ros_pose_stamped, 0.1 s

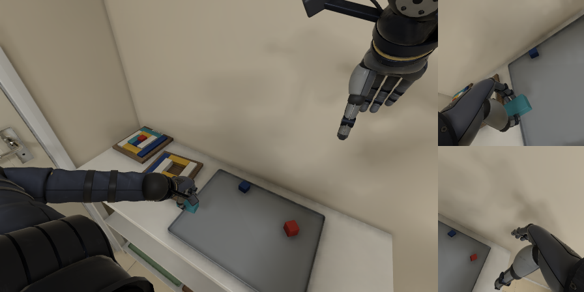R 506 55 1302, 0 0 -100, 100 0 0, 96, tips 15 -12 123, 21 106 124, 4 106 125, -13 107 122, -28 104 102. L 397 400 888, 2 0 -100, -97 -25 -2, 31, tips 15 -23 124, 24 -69 126, 6 -69 125, -10 -42 57, -22 -42 51. Base. Camera 118 52 1492, 62 47 -63, 60 -80 0
right_pose: {position: {x: 0.5059, y: 0.0548, z: 1.3022}, orientation: {x: -0.707, y: -0.707, z: 0.001, w: 0.000}}
right_gripper: {position: 0.0960}
right_thumb: {thumb_x: 0.0149, thumb_y: -0.0120, thumb_z: 0.1231}
right_index: {index_x: 0.0211, index_y: 0.1056, index_z: 0.1242}
right_middle: {middle_x: 0.0039, middle_y: 0.1063, middle_z: 0.1253}
right_ring: {ring_x: -0.0125, ring_y: 0.1067, ring_z: 0.1216}
right_little: {little_x: -0.0282, little_y: 0.1044, little_z: 0.1022}
left_pose: {position: {x: 0.3966, y: 0.3999, z: 0.8877}, orientation: {x: -0.791, y: 0.612, z: -0.006, w: 0.007}}
left_gripper: {position: 0.0310}
left_thumb: {thumb_x: 0.0145, thumb_y: -0.0231, thumb_z: 0.1244}
left_index: {index_x: 0.0239, index_y: -0.0687, index_z: 0.1256}
left_middle: {middle_x: 0.0059, middle_y: -0.0695, middle_z: 0.1249}
left_ring: {ring_x: -0.0097, ring_y: -0.0419, ring_z: 0.0566}
left_little: {little_x: -0.0219, little_y: -0.0416, little_z: 0.0510}
base: {forward: 0.0000, left: 0.0000, turn_left: 0.000}

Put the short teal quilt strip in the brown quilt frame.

right_pose: {position: {x: 0.5060, y: 0.0548, z: 1.3023}, orientation: {x: -0.707, y: -0.707, z: 0.000, w: 0.000}}
left_pose: {position: {x: 0.4085, y: 0.4181, z: 0.8925}, orientation: {x: -0.836, y: 0.549, z: -0.005, w: 0.007}}
left_gripper: {position: 0.0162}
left_thumb: {thumb_x: 0.0164, thumb_y: -0.0345, thumb_z: 0.1221}
left_index: {index_x: 0.0231, index_y: -0.0621, index_z: 0.1242}
left_middle: {middle_x: 0.0057, middle_y: -0.0662, middle_z: 0.1238}
left_ring: {ring_x: -0.0107, ring_y: -0.0428, ring_z: 0.0557}
left_little: {little_x: -0.0216, little_y: -0.0416, little_z: 0.0507}
